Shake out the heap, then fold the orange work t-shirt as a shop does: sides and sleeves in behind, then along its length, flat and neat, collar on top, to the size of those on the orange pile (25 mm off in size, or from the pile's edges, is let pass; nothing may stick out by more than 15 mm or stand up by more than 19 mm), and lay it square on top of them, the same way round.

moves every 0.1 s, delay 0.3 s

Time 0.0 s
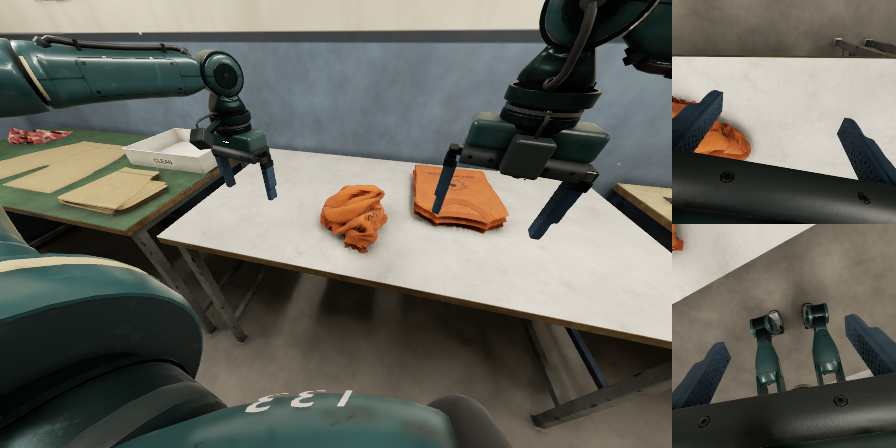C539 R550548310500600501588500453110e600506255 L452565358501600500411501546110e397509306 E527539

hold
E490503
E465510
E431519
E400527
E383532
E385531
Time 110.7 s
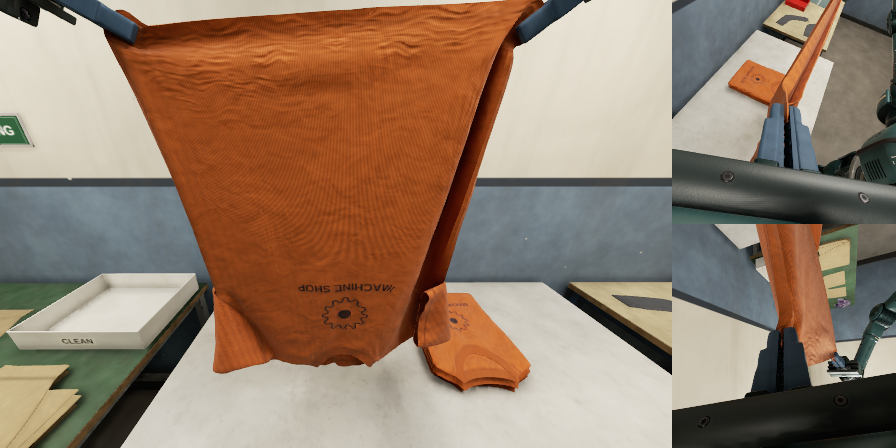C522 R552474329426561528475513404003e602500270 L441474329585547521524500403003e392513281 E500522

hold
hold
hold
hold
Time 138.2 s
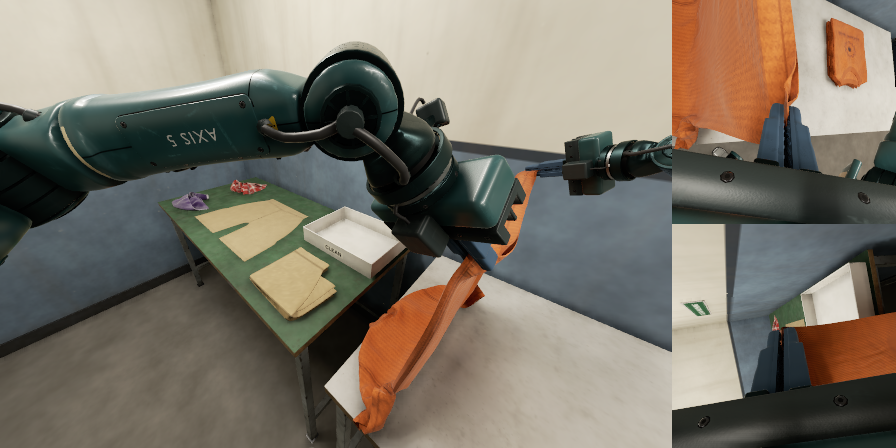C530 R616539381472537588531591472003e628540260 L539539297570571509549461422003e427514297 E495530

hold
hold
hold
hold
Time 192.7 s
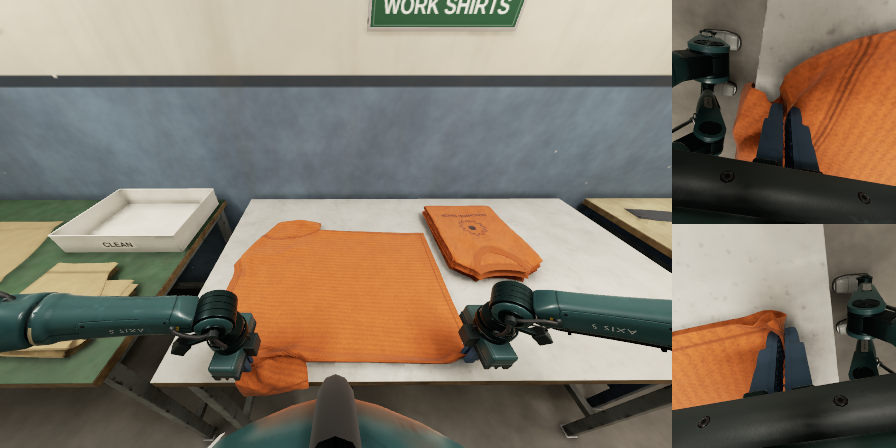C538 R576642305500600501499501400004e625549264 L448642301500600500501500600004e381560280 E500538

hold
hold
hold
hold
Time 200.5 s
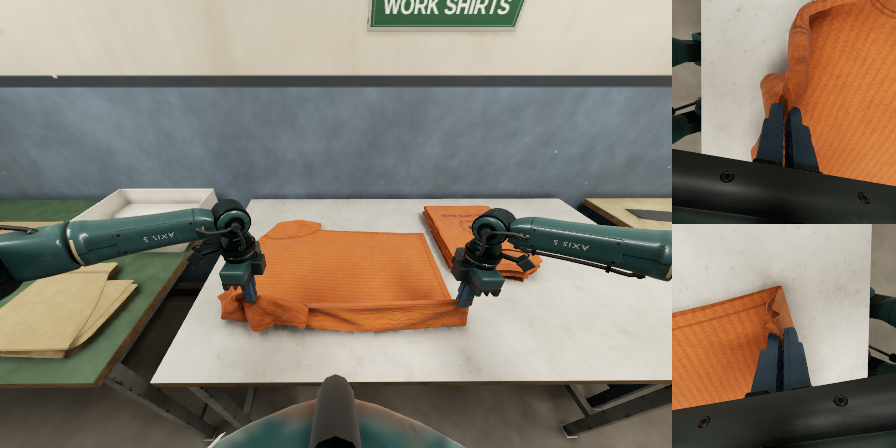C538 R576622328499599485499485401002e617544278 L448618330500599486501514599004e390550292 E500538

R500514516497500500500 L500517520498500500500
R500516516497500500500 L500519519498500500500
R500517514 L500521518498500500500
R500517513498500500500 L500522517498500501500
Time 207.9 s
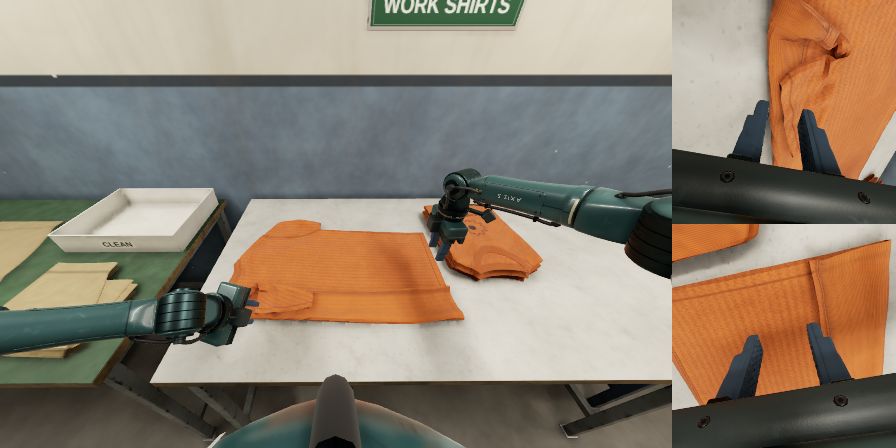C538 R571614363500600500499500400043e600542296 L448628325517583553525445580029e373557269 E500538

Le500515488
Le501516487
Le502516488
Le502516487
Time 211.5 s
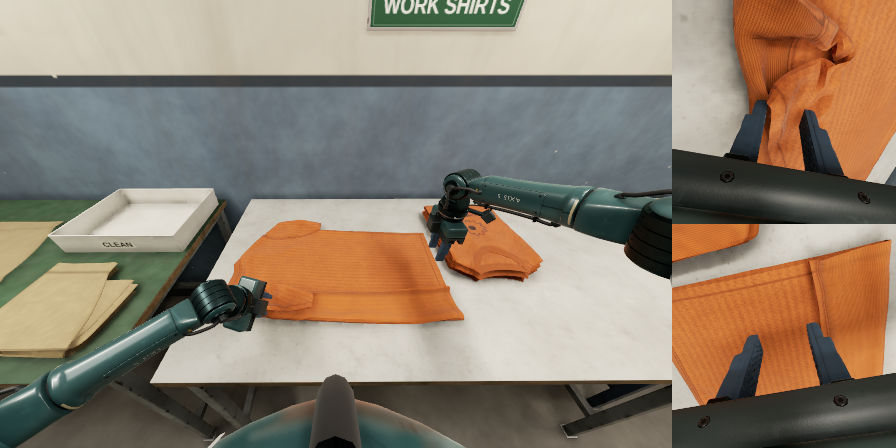C538 R571614363500600500499500400043e600542296 L451637336514586548524450583032e388592259 E500538

L499502502487497503500
L499502501487497503503
L500502501487498504500
L500502501488498504500
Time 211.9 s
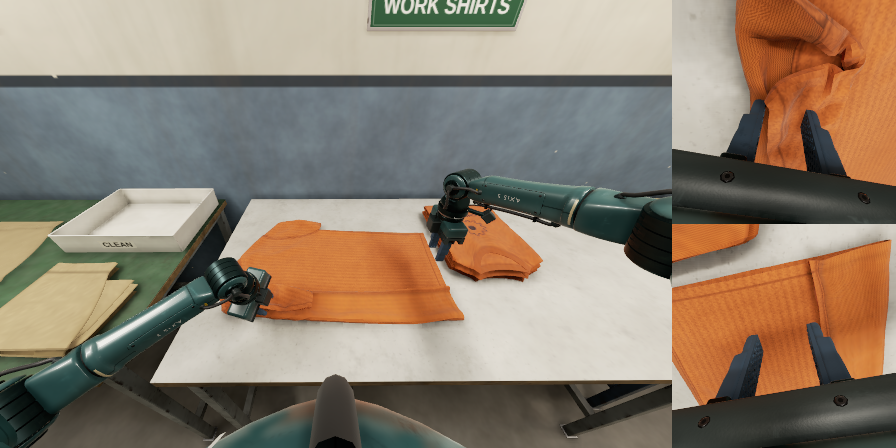C538 R571614363500600500499500400043e600542296 L451637337509595531524468592035e393592267 E500538

L500501501492499502500
hold
hold
L500500500
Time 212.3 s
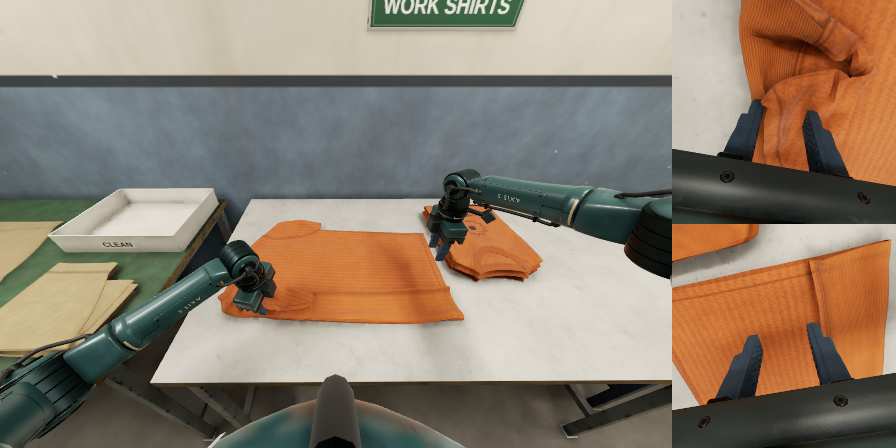C538 R571614363500600500499500400043e600542296 L451638337503599513522486597038e399592275 E500538

hold
L500501501495499501500
L500501501490499503500
L501501501487500503500
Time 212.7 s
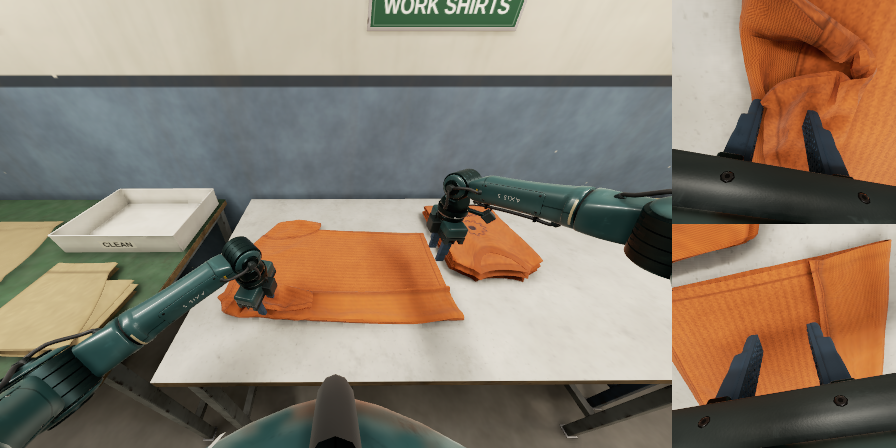C538 R571614363500600500499500400043e600542296 L451638337503599510522489597038e400592276 E500538

L500501500488500503492
L500501498492500502500
L499500497497500501490
L498500497500500500490
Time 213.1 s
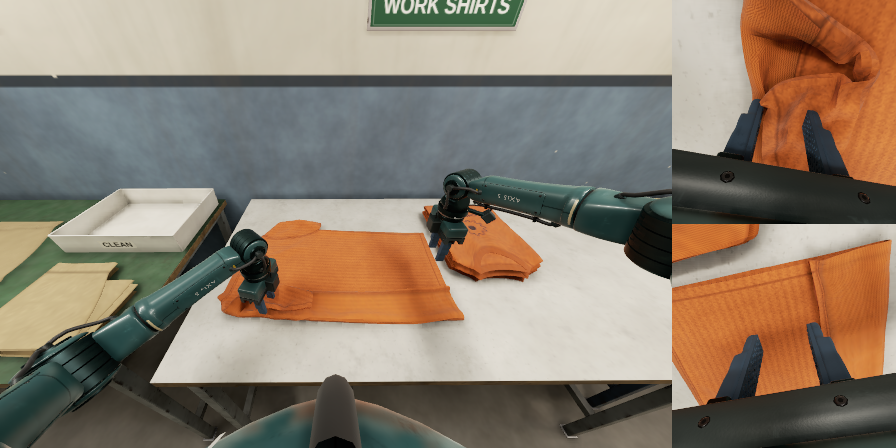C538 R571614363500600500499500400043e600542296 L451639338499600497521504598038e404591280 E500538

L499500497500500500490
L499501496
L499501496500500500497
hold
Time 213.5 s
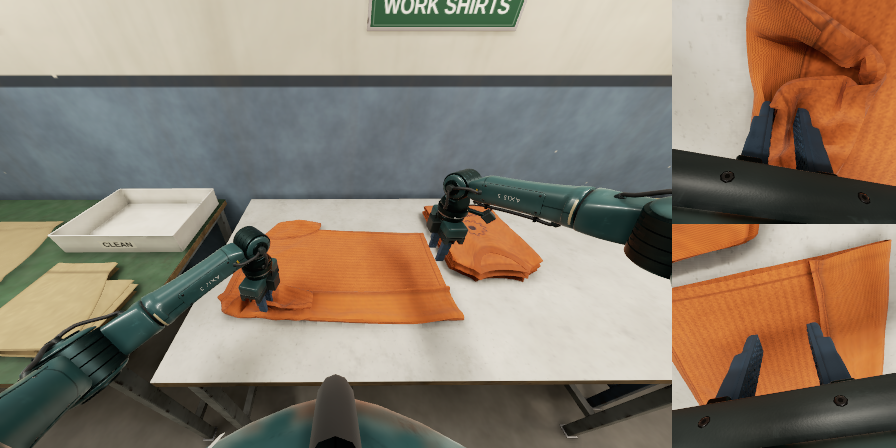C538 R571614363500600500499500400043e600542296 L451639337498600492521508597016e406590282 E500538

hold
hold
hold
L500499498500500500488
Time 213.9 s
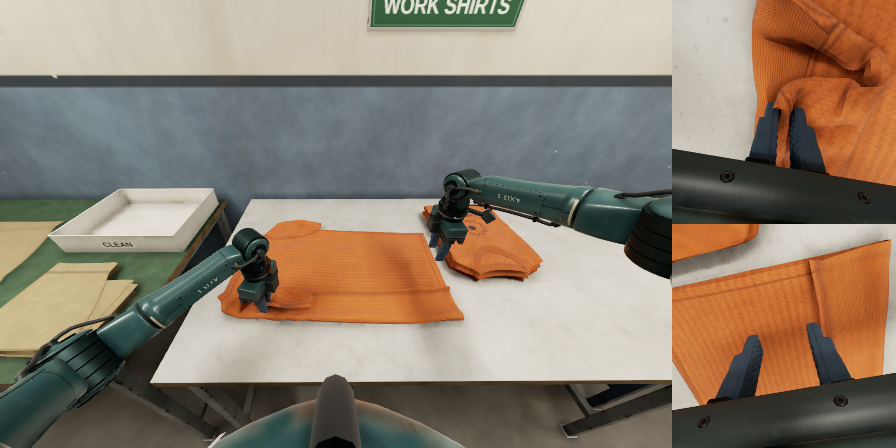C538 R571614363500600500499500400043e600542296 L450639335498600492521508597012e405590281 E500538

L500499497
L500500497
hold
L500500500500501500500
hold
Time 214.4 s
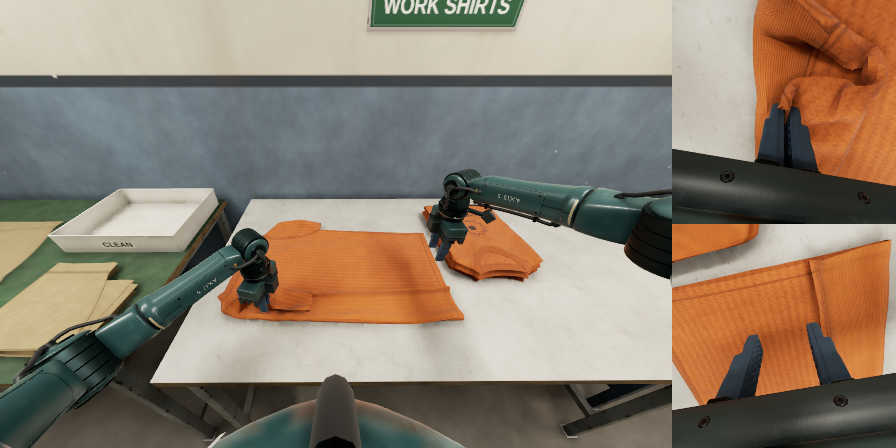C538 R571614363500600500499500400043e600542296 L450639335498600492521508597003e404591281 E500538

hold
hold
L500494502
L500488504501501499500
L501482508502502499500
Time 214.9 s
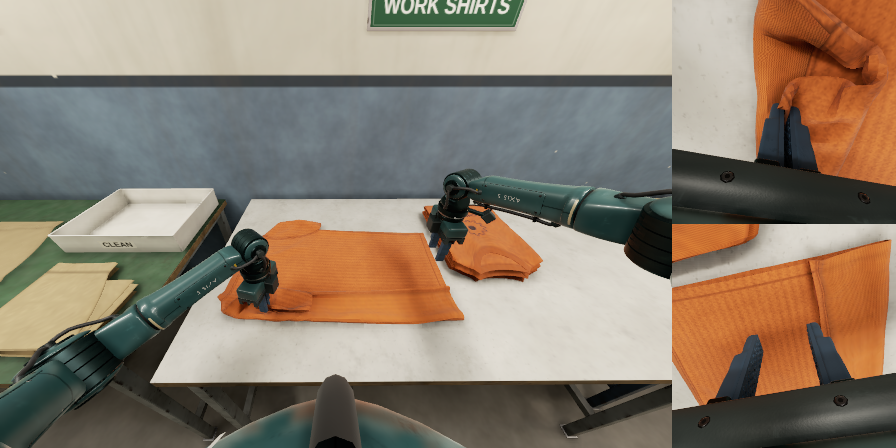C538 R571614363500600500499500400043e600542296 L450639335498600492522508597003e404591281 E500538

L501478511502503499500
L501475515503505499500
L502476517503506499500e499484513
L503480520503506499500e499480516
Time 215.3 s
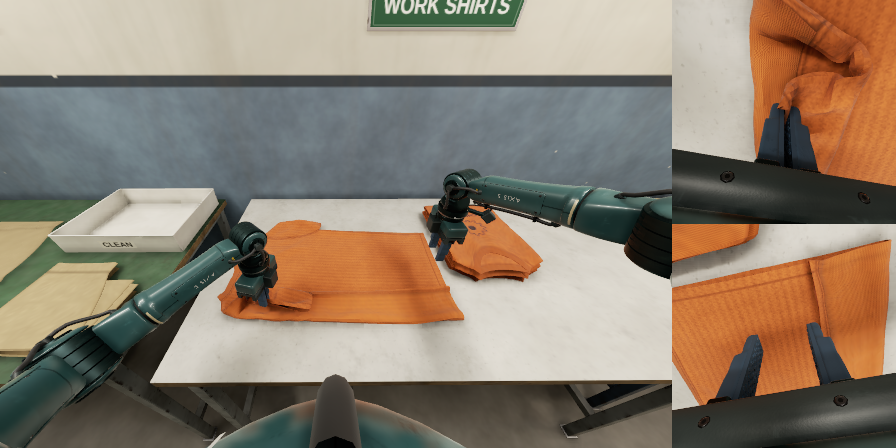C538 R571614363500600500499500400043e600542296 L450634337499600494524506597003e404589282 E500538

L503484523503507499500
L503491525504508499500
L504497527504508499500
L504500528504508499500
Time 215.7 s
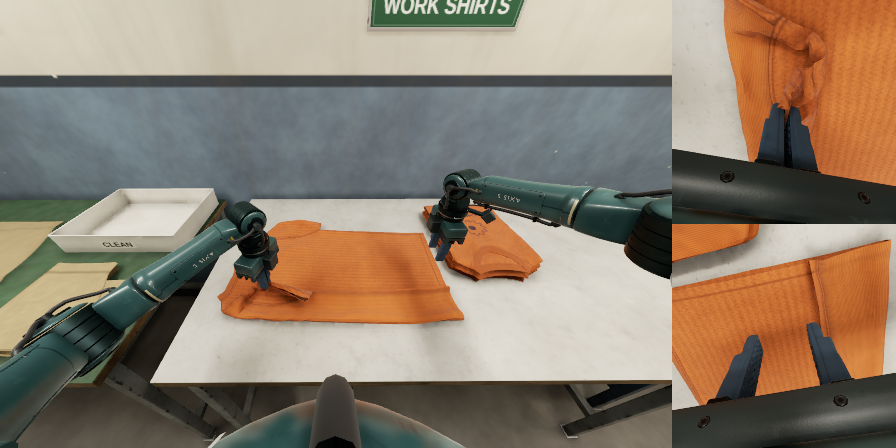C538 R571614363500600500499500400043e600542296 L451624344500600498532502595003e404583288 E500538

L504501528504508498500
L504507525503508499500
L504514522501508500500
L504519520500507500500
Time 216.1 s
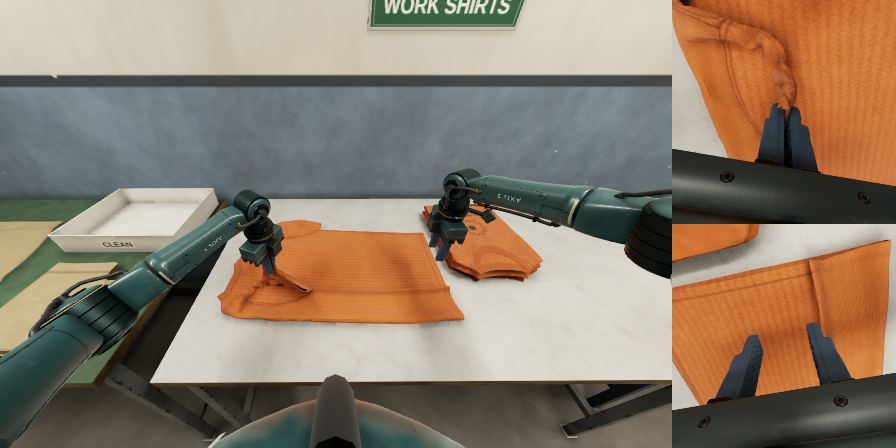C538 R571614363500600500499500400043e600542296 L453623355502600503542497590003e408579293 E500538

L504521519500506500500
L503523517499506501500
L503522515498505502500
L503518511498504502500
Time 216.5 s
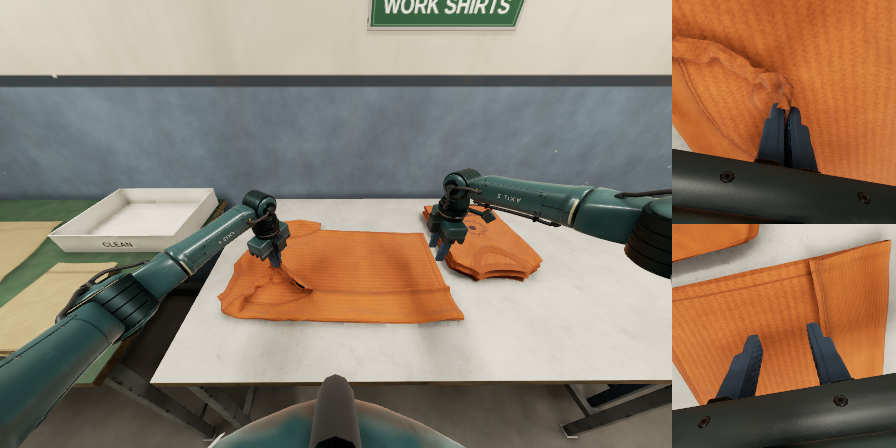C538 R571614363500600500499500400043e600542296 L455629364503600503552496585003e415577297 E500538

L502513507498503502500
L500507504
hold
hold
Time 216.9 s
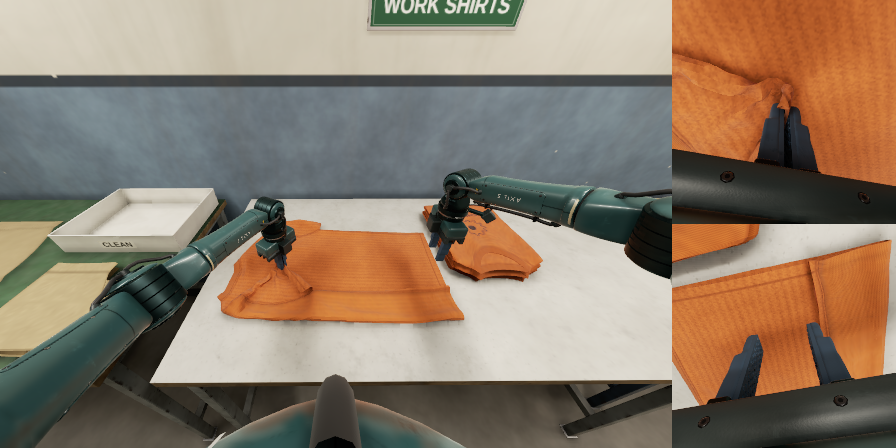C538 R571614363500600500499500400043e600542296 L456637370501600500557499582003e425576301 E500538

hold
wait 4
Re500501500 L500499500e499503500
R500499500e501503500 Le498506500
Re501506499 Le496508501
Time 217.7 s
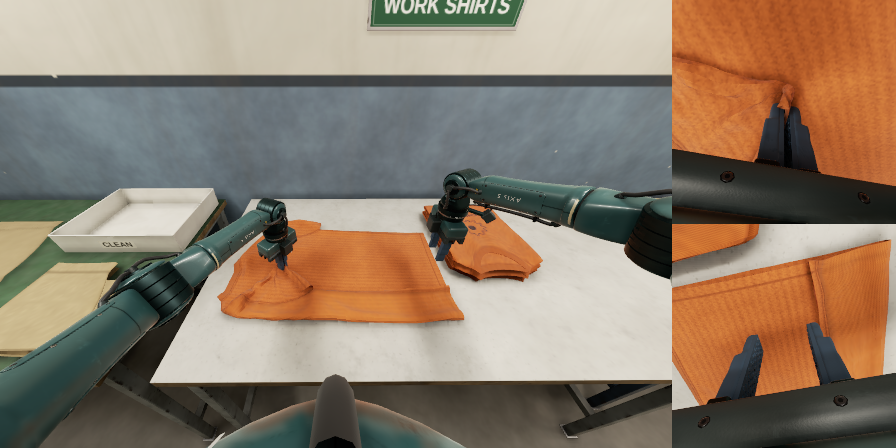C538 R571614363500600500499500400043e600542296 L456638371500600500558500582003e427575302 E500538

Re501507499 Le495509501
Re501508499 Le495511501
Re501510499 Le496512502
Re501511499 Le496513502
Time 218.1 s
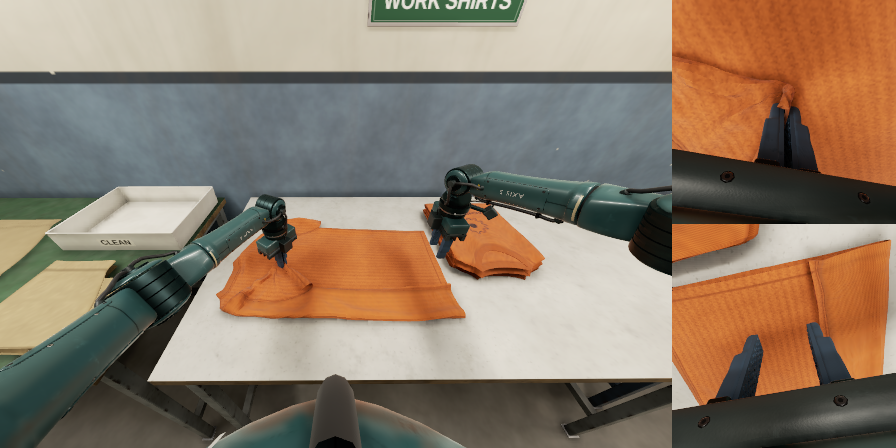C538 R571611363500600500499500400043e600540295 L456635370500600500558500582003e427574302 E500538

Re501512499 Le496514502
Re500512499 Le496513502
Re500511499 Le496512502
Re500511499 Le497512503
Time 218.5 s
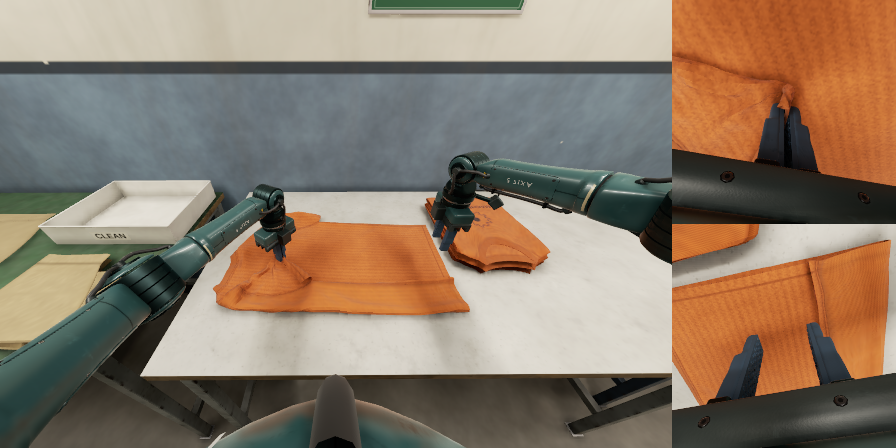C538 R571603363500600500499500400043e601536295 L456627371500600500558500582003e425571303 E500538

Re499512499 Le497513503
R500500501e499514500 Le498514503
Re499513500 L500500500e498513503
Re499511500 Le499511502
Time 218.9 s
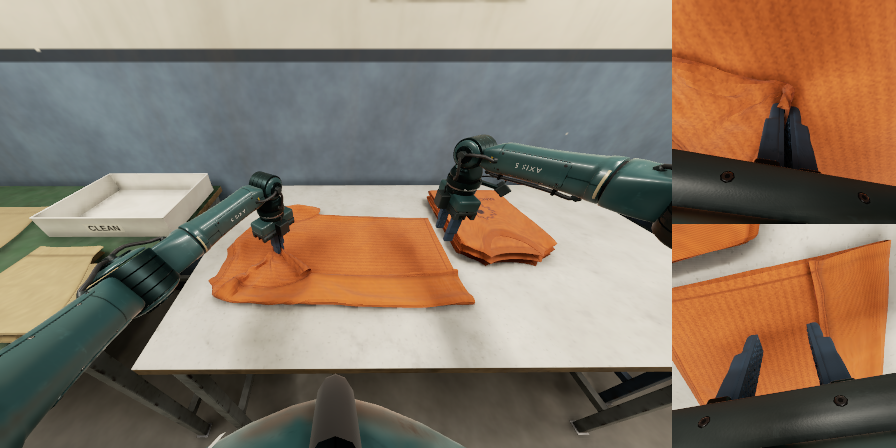C538 R571595363500600500499500400043e601533294 L456619371500600500558500581003e423568303 E500538

R500500500e499509500 Le499509502
R500501500e499507500 L500501500e500507502
Re499505500 Le500506501
hold
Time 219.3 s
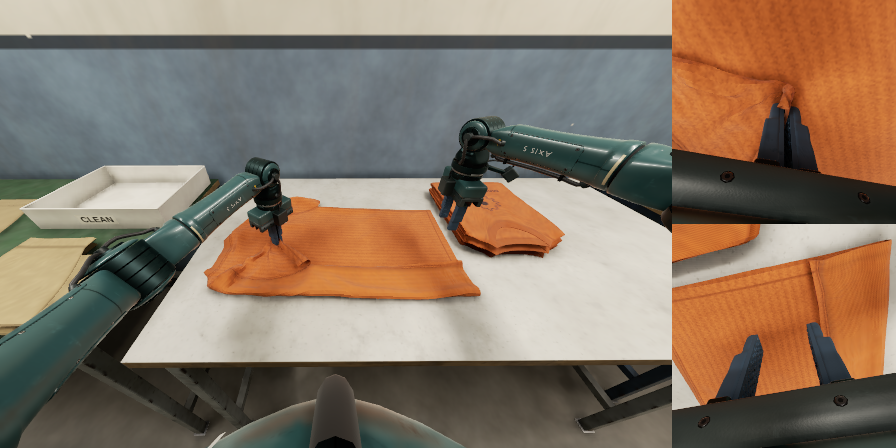C538 R571586363500600500499500400043e601530294 L456610370500600500558500582003e422565304 E500538

hold
hold
hold
hold
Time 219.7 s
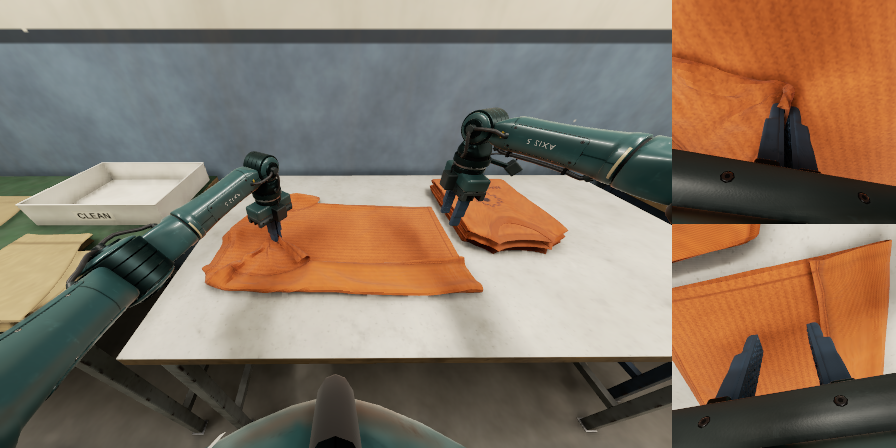C538 R571583363500600500499500400043e601529294 L456608370500600500558500581003e422565305 E500538

R500501499 L500501499 B501500500
R500501497 L500500498 B502500500
R499500496 L499500496 B504499500
R499500495 L499500494 B505499500
R499500493 L499501493 B507499500
R498501491 L499501491 B509499500
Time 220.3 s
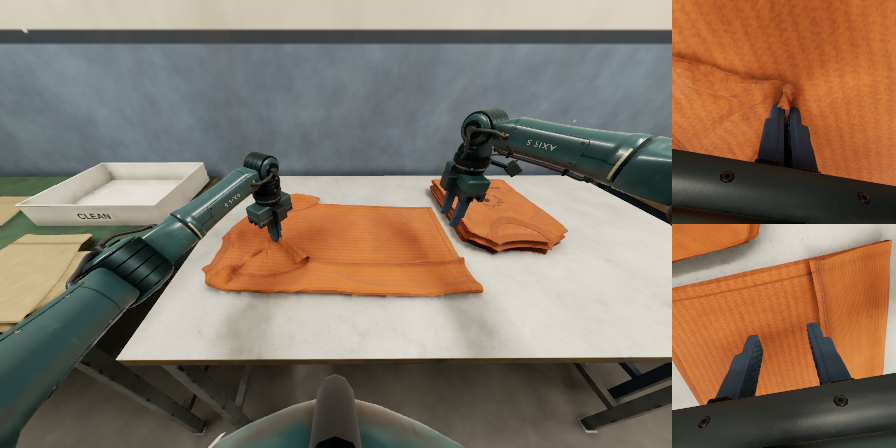C538 R571584362500600500499500400043e601529294 L456608370500600500558500581003e422565305 E500538

R498500490 L498501490 B510498500
R498500489 L498500489 B511498500
R498500488 L498500488 B512497500
R497500487 L497500487 B514497500
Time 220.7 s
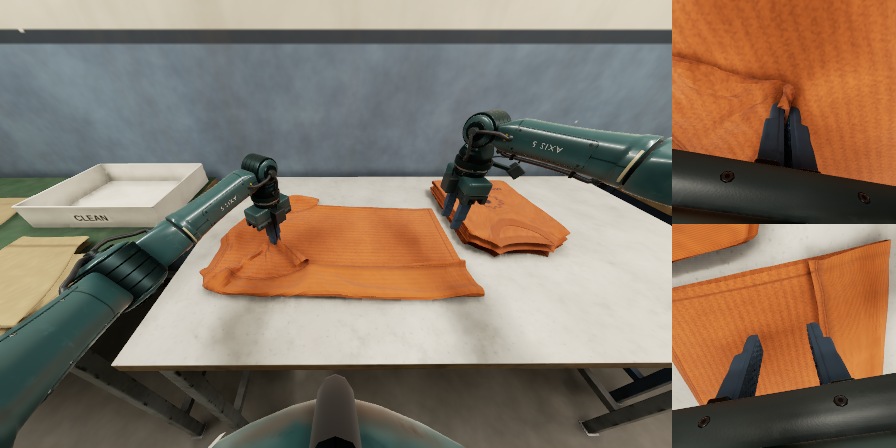C538 R570584359500600501499501400043e603529292 L456608367500600500558500581003e419567303 E500538

R497500486 L497501486 B515497500
R498500485 L497501485 B515498499
R497500484 L497501483 B516498499
R497500484 L497500483 B516497500
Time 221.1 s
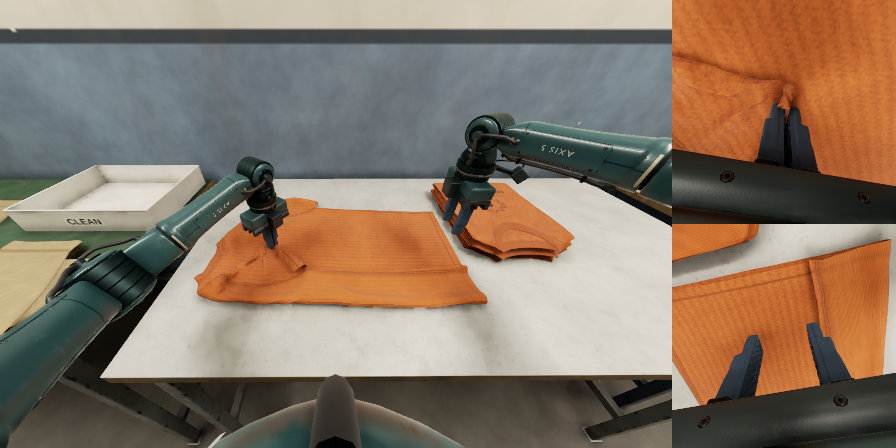C538 R569584355500600501499501400043e606529289 L455608362500600500558500581003e415569301 E500538

R497500484 L497500483 B517497500
R497500483499500500500 L497500483 B517497500
R497500483 L497500483 B517497500
R497500483 L497501484 B517497500
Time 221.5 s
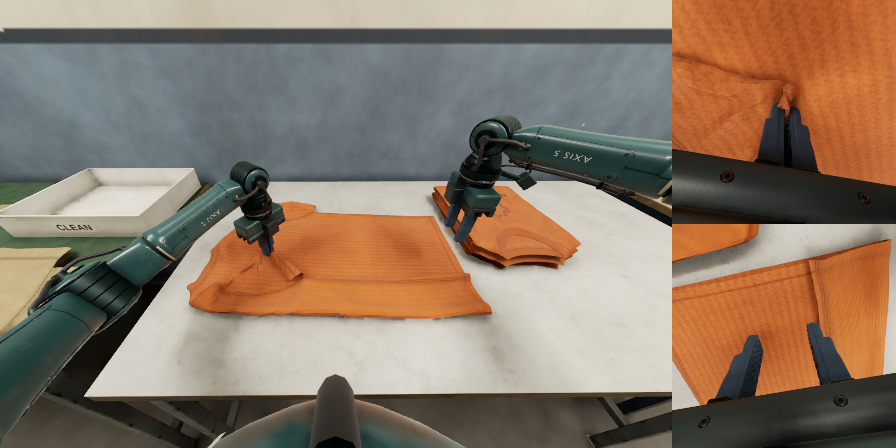C538 R568584348500600501499501400043e610528286 L453608356500600500558500581003e409572298 E500538

R497500483 L497500484 B517497500
R497500484 L497500483 B517497500
R497500485 L496500484 B516497500
R497500486 L497501485 B515497500
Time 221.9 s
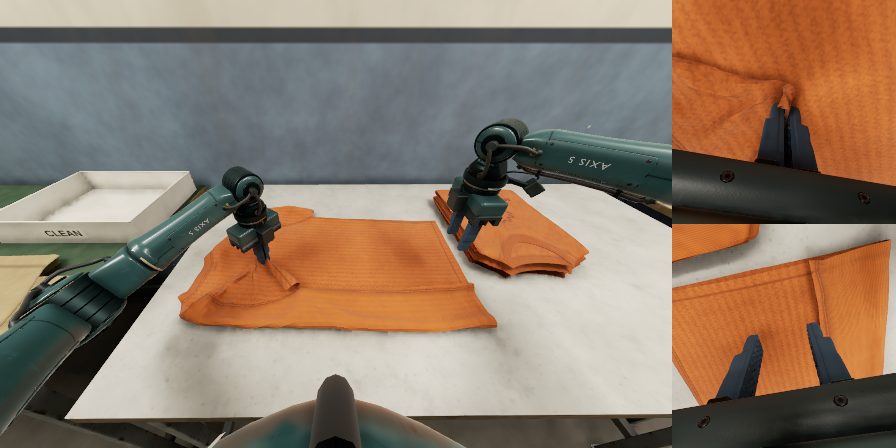C538 R567584341500600500499500400043e613529282 L452608349500600500558500581003e405574294 E500538

R497500486 L497500486 B514498500
R497500487 L498500488 B513498500
R498500488 L498500489 B512498499
R498500489 L498500489 B511498499
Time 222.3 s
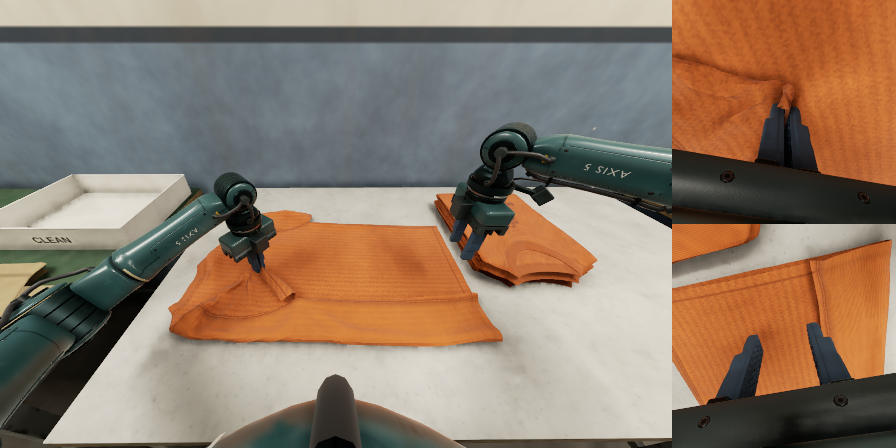C538 R565584335500600500499500400043e616529279 L450608342500600500558500581003e401575291 E500538

R499500491 L498500491 B509498500
R498500492 L498500492 B508499500
R499500493 L499500493 B506499500
R499500495 L499500495 B505499500
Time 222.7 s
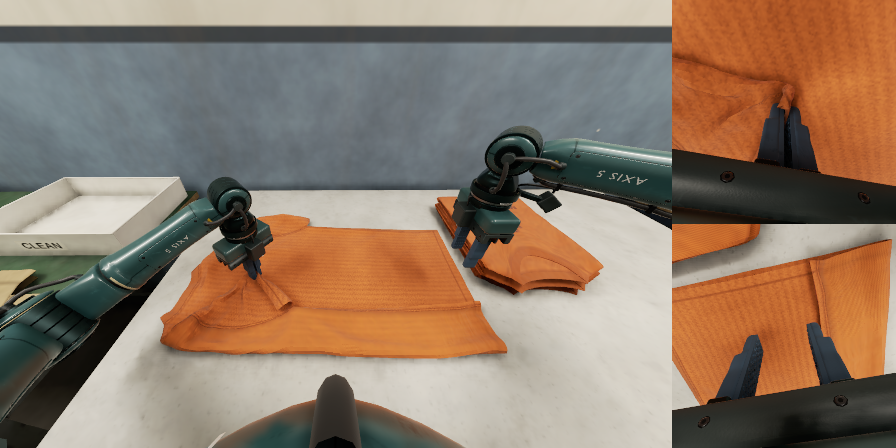C538 R564584330500600500499500400043e617529277 L450608337500600500558500581003e398576288 E500538

R499500497 L499500497 B503499500
L500500498
R500500499
hold
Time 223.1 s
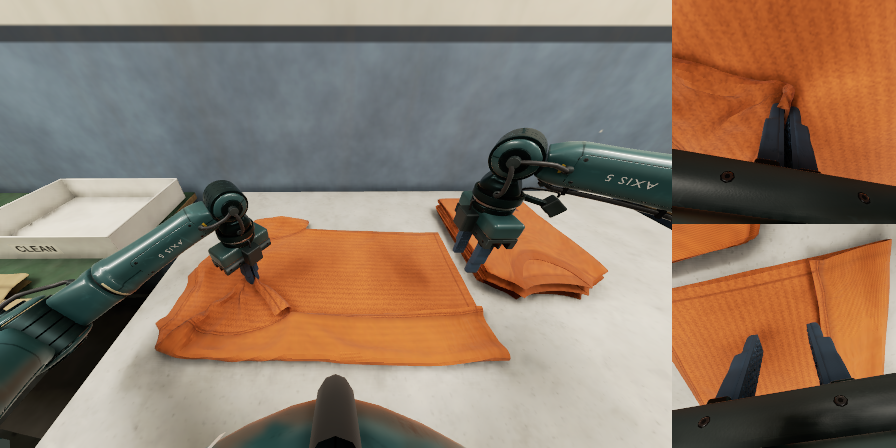C538 R564584327500600500499500400043e618529276 L449608334500600500558500581003e396576287 E500538

hold
hold
L499494501499499501500e499492504
L499488502498497501500e498486507
